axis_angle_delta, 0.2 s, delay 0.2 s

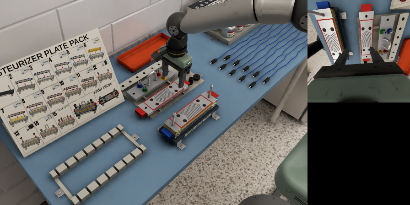R 585 209 1011, 0 -1 -100, 100 0 0, 68. Base. Camera 95 825 1724, 47 -50 -73, -70 -71 4

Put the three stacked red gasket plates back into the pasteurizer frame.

position: 3.7 -0.3 -6.8; rotation: 0.61 -0.78 -0.10 0.6
base: 0.0 0.0 0.0
